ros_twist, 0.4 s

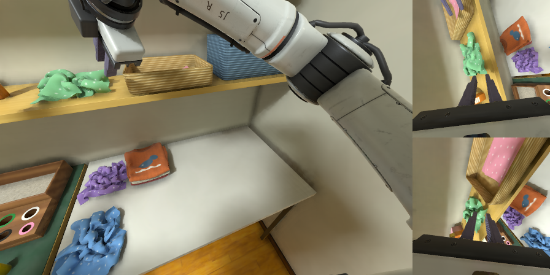R 561 142 1299, 66 49 -57, -50 -29 -82, 26. L 517 366 1281, 81 -14 -57, -57 4 -82, 26. Base. Head -12 40. Camera 153 -18 1378, 75 -16 -64, -21 -98 0

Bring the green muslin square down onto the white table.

right_twist: {linear: {x: 0.026, y: 0.044, z: -0.015}, angular: {x: -0.04, y: 0.00, z: -0.17}}
right_gripper: {position: 0.012}
left_twist: {linear: {x: 0.040, y: -0.009, z: -0.011}, angular: {x: 0.03, y: 0.01, z: 0.12}}
left_gripper: {position: 0.011}
cmd_vel: {linear: {x: 0.000, y: 0.000}, angular: {z: 0.000}}
head: {pan: 0.00, tilt: 0.00}
